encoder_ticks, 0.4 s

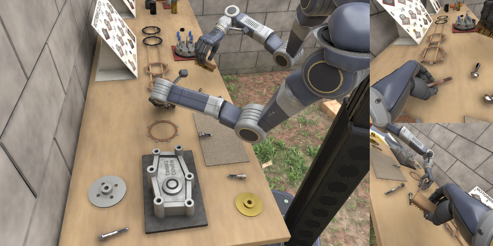R joints 69 30 -42 79 83 -97 -81, 448 -292 102, 19 39 -90, 39 81 43, 26, tips 16 24 125, 20 66 125, 5 65 125, -13 64 121, -27 62 110. L joints -30 33 24 59 27 -68 -25, 535 -70 15, -26 -37 -89, -82 58 0, 7, tips 16 -31 124, 16 -61 125, 6 -44 74, -10 -40 66, -21 -39 60. Torso joints 672. Base. Camera 239 748 718, 20 -70 -68, -96 -28 1
2836,2387,1572,2946,2993,947,1127,26,16,24,125,20,66,125,5,65,125,-13,64,121,-27,62,110,1710,2428,2319,2724,2353,1276,1767,7,16,-31,124,16,-61,125,6,-44,74,-10,-40,66,-21,-39,60,672,0,0,2048

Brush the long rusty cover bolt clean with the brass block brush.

2836,2388,1572,2945,2993,947,1127,11,15,55,114,20,49,120,5,56,122,-12,60,120,-27,62,110,1710,2427,2320,2722,2354,1278,1765,0,15,-37,124,17,-53,126,6,-44,74,-10,-40,66,-21,-39,59,671,0,0,2048
